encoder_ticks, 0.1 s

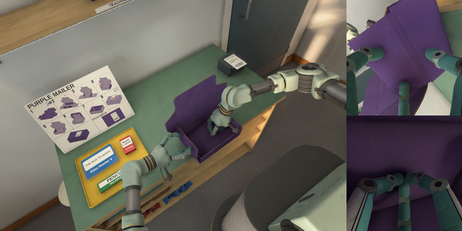R joints 69 27 -90 94 95 -73 24, 500 -28 840, 6 35 -94, 44 83 33, 5, tips 0 -10 146, 9 5 146, -9 5 146. L joints 35 46 -42 84 148 -77 -62, 487 151 924, 4 -95 -29, -1 29 -96, 74, tips 0 45 146, 39 -22 146, -39 -23 146. Torso joints 407. Base. Camera 158 291 1670, 54 -21 -82, -53 -84 -13
2835,2356,1024,3122,3134,1218,2327,5,0,-10,146,9,5,146,-9,5,146,2443,2567,1566,3009,3734,1178,1338,74,0,45,146,39,-22,146,-39,-23,146,407,0,0,2048

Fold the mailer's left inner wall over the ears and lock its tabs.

2826,2354,1022,3113,3130,1223,2319,16,0,-25,152,10,6,146,-9,5,146,2488,2579,1508,3071,3640,1246,1407,75,0,45,146,39,-22,146,-40,-23,146,407,0,0,2048
